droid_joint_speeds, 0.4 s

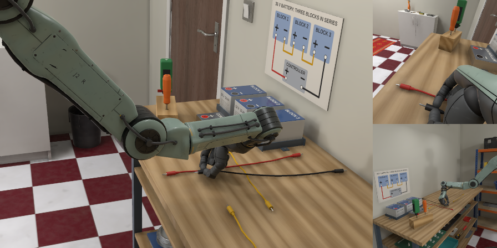R joints -25 34 57 41 -102 -63, 484 344 866, -42 -12 -90, -21 98 -3, 0, tips 23 43 128, 25 67 130, 8 54 76, -14 50 68. Torso joints 706. Base. Camera 375 -802 1530, 4 91 -40, 100 -3 4

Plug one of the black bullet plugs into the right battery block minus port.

[-0.33, -0.23, 0.83, -0.17, 0.23, 0.40, 1.00, 0.000, 0.000, 0.000, 0.000, 0.000, -0.002, 0.000, 0.003, -0.003, 0.000, 0.005, -0.004, 0.000, 0.000, 0.000, 0.000]
